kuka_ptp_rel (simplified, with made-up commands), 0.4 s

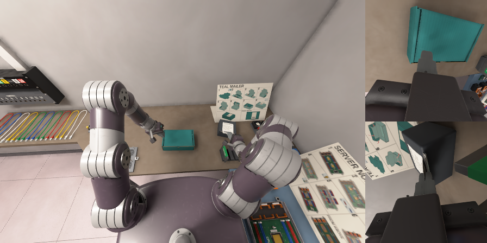R joints 45 24 69 90 -42 -66 96, 435 -367 941, 90 -3 -44, -43 15 -89, 0. L joints -4 37 4 119 62 23 -57, 440 86 985, 13 -35 -93, -7 -94 34, 0. Torso joints 785. Base. Head -5 52. Camera 17 -7 1654, 61 -5 -79, -9 -100 0

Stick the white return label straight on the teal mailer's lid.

R: PTP_REL {A1 -0.20, A2 -2.85, A3 -0.70, A4 2.53, A5 -0.01, A6 1.25, A7 0.45}
R: GRIP(0.0)
L: PTP_REL {A1 0.08, A2 -0.13, A3 0.08, A4 0.11, A5 0.18, A6 0.00, A7 -0.27}
